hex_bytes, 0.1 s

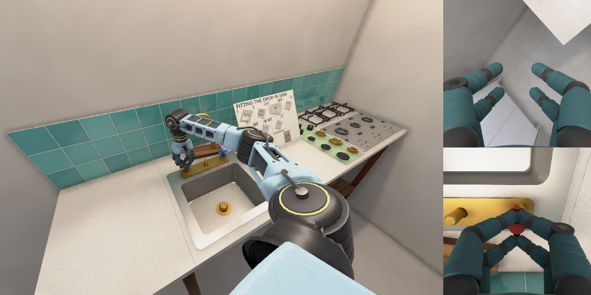R -164 507 540, -1 100 -1, -86 -1 -52, 0, tips 19 -6 129, 19 5 129, -19 5 129, -19 -6 129. L -472 404 -55, -38 89 25, 86 44 -25, 34, tips 18 25 131, 19 -25 131, -19 -25 131, -19 25 131. Base. Head -54 38. Camera 1460, 0 61 79, 100 0 0

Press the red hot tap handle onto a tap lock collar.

7FC801803800800800FFF8007CE82580083E82D8008368298007C98298027FD804800800800B26800800800800800800800800800800800800800800800800800
